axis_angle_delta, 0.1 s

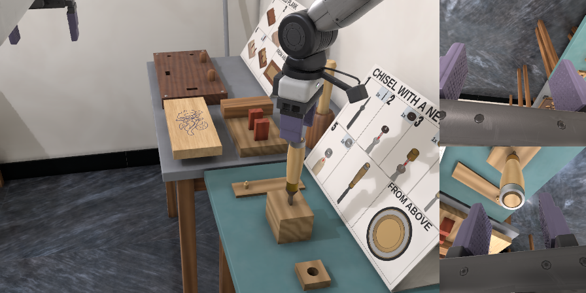R 263 -509 246, 0 0 -100, -77 64 0, 55. L 443 -71 387, 0 0 -100, 0 -100 0, 94. Camera -376 -237 623, 83 -17 -53, -19 -98 0

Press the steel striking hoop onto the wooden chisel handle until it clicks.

right position: 2.1 2.5 3.1; gripper: 9.4
left position: 0.0 0.0 0.0
